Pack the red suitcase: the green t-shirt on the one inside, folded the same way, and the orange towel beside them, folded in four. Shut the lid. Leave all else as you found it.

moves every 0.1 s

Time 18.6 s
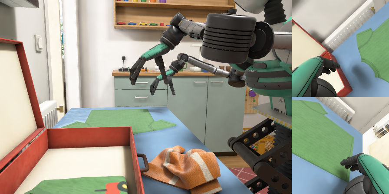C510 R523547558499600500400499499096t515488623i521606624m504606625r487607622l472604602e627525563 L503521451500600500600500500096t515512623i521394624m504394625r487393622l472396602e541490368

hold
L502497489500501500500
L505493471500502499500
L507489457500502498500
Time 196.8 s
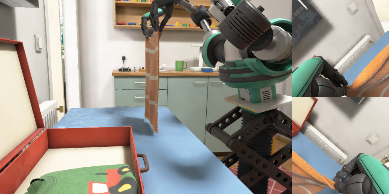C510 R502473528491600498403491478000t516545623i522556627m505540621r487547621l472549609e580436604 L511473467483599502598517488000t515461625i522447627m505449627r487453622l472451609e560480396

R492503499500500501500 L492504499
R489505499 L488505498500499499500
R488506498 L488505498
R487506498499500501500 L487506499500499499500
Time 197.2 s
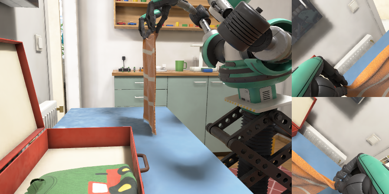C510 R498475527491600498403490478000t516545623i522556627m505540621r487547621l472549609e578436602 L507475466484599502598516489000t515461625i522447627m505449627r487453622l472451609e560481396

R487507498499500502500e489504500 L487507499500498499500
R486508498e485507502 L485507498
R485508498500500502500e486506500 L485508498500498499500
R484509498 L484509498
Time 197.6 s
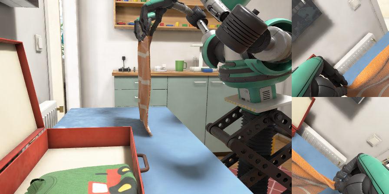C510 R493478526489599497403488478000t516545623i522556627m505540621r487547621l472549609e573438602 L501477465485599502598515491000t514461625i522447627m505449627r487453622l472451609e559482397

R484509498500500502500 L484510498500498499500
R484510498e487504497 L483510498
R484511498e483507499 L483511498
R483513498e483507498 L482513498
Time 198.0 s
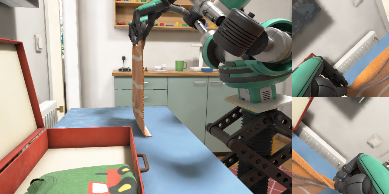C510 R486482525487599497403487478000t516545623i522556627m505540621r487547621l472549609e568439601 L494482465486599501599514492000t514461625i522447627m505449627r487453622l472451609e557484398

R482513498e485504495 L482514498499499499500
R482515497e484507495 L482515497
R481515497500500500500e482510496 L482514497500500499500
R482517498500501499500e483509495 L482516497
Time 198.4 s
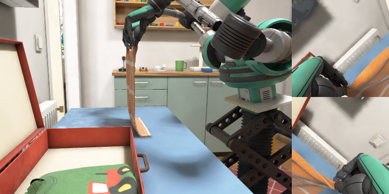C510 R479488524487599497403487478000t516545623i522556627m505540621r487547621l472549609e561442599 L487488463488599501599512493000t514461625i522447627m505449627r487453622l472451609e556487399

R481516498e485506493 L481516498
R482516498500500499500e484508494 L481517498500500500500
R482517497e482512496 L482517497
R482518498e483512495 L482518497500500499500
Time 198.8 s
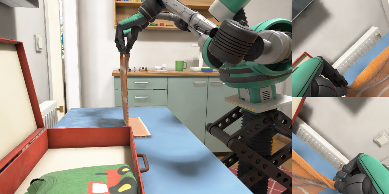C510 R471495523489599497403489478000t516545623i522556627m505540621r487547621l472549609e554446596 L480495463489599501599511492000t514461625i522447627m505449627r487453622l472451609e555490400

R481518498500500500500e483512494 L481517497
R480517498e483514495 L481517497
R480516497e483513493 L480516498500500500500
R480517497500500500500e483515493 L480517498
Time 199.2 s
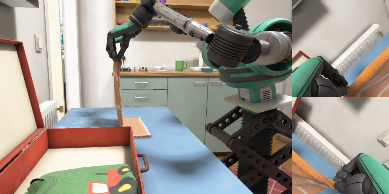C510 R463502522490599498403490478000t516545623i522556627m505540621r487547621l472549609e548451594 L472502461490599501599510492000t514461625i522447627m505449627r487453622l472451609e554492402

R479516497e483516493 L479516497
R479516498e484515492 L479516497500499500500
R480515497500500500500e485514491 L479516497
R481516498e485517492 L481517497
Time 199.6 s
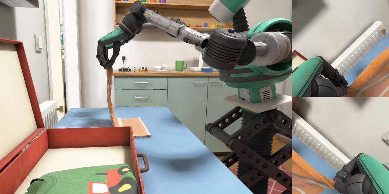C510 R455508521491600498403490478000t516545623i522556627m505540621r487547621l472549609e541457591 L463508460490600501599510493000t514461625i522447627m505449627r487453622l472451609e552494405

R482516498e487514491 L482515497500500500500
R484516498e489510490 L485516498
R486515498500500500500e491507490 L487515498
R489514498e493507493 L489515499500500500500
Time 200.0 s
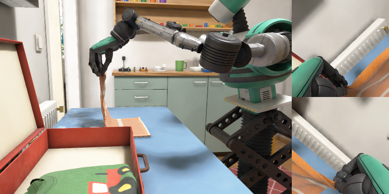C510 R448515520491600498403491478000t516545623i522556627m505540621r487547621l472549609e537461587 L457515460490600501599510493000t514461625i522447627m505449627r487453622l472451609e550496408

R492516499e494508495 L491516498
R494515500 L494515499
R496516500 L496515500
R497514500 L497514500
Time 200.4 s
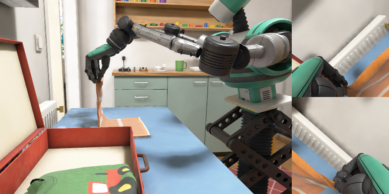C510 R445521520491600498403491478000t516545623i522556627m505540621r487547621l472549609e534464585 L454521459491600501599509493000t514461625i522447627m505449627r487453622l472451609e549499409

R498514500 L498515500
R498514500 L498514499
R499514500 L499514499
R499513500 L499513499
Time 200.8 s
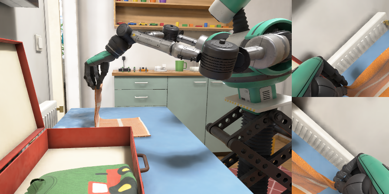C510 R444527520491600498403491478000t516545623i522556627m505540621r487547621l472549609e533466584 L453527459491600501599509493000t514461625i522447627m505449627r487453622l472451609e550501409

R500511500 L500511500
R500507500 L500506500
hold
L501500500
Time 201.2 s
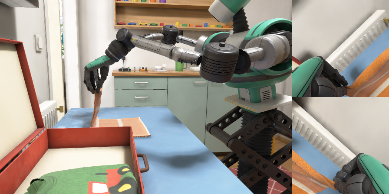C510 R444530519491600498403491478000t516545623i522556627m505540621r487547621l472549609e533467584 L452530459491600501599509493000t514461625i522447627m505449627r487453622l472451609e550503409

hold
hold
L500499500
L500499500500500499500
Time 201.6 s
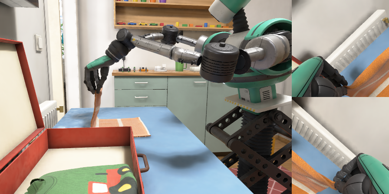C510 R444530519491600498403491478000t516545623i522556627m505540621r487547621l472549609e533467584 L453530459491600501599509493000t514461625i522447627m505449627r487453622l472451609e550503409

hold
hold
hold
R503502500 L504502500499499501500
